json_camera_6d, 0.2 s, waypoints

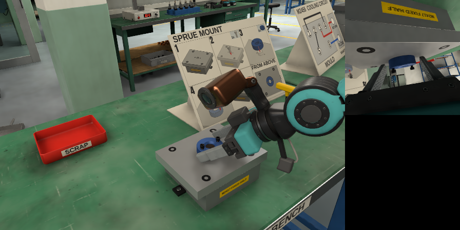R 86 67 566, -66 37 65, -48 45 -75, 80. Camera 422, -7 -87 -48
{"arm": {"position": [0.086, 0.067, 0.566], "rotation": [0.570, 0.812, 0.124, -0.483, 0.454, -0.749], "gripper": 0.080}}

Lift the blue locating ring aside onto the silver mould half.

{"arm": {"position": [0.085, 0.067, 0.566], "rotation": [0.565, 0.816, 0.123, -0.483, 0.448, -0.752], "gripper": 0.040}}
